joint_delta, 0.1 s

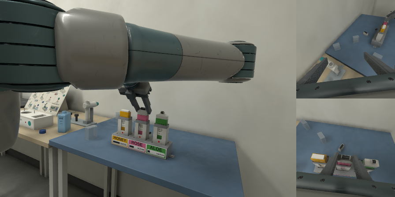R joints 94 45 -94 136 -131 92 96, 597 -192 968, 67 -5 -74, -8 -100 0, 50. L joints 55 50 -26 99 89 -80 160, 692 286 1038, 44 -63 -64, -82 -57 0, 128. Torso joints 642. Base. Camera -88 -473 1130, 92 35 -14, 37 -93 7

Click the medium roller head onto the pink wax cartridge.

R482500492487501485494488 L503497498494499499498500 T499 B500500500
